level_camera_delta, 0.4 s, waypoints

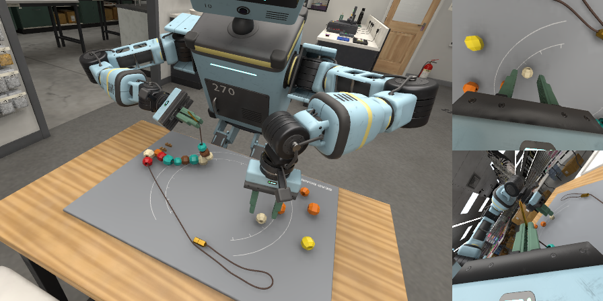R -43 314 585, 75 -1 -66, -50 64 -58, 4. L 139 430 401, 1 100 1, -97 1 23, 42. Base. Camera 475, 6 56 83, 99 -11 0

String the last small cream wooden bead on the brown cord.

R500500500500500500497 L500528498500497500500 B500500500
